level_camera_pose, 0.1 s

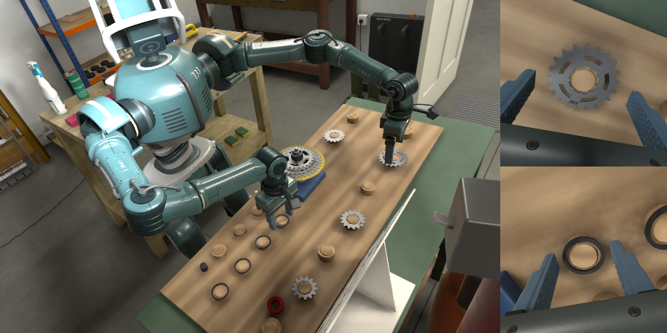R -38 740 626, 1 100 1, -74 1 -68, 56. L 320 706 818, 1 100 0, -55 0 -84, 98. Base. Camera 774, -11 65 75, 99 17 0
R491685406501600501426501432056 L580676454501600500445500416098 B500500500

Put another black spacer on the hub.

R491685406501600500426501432038
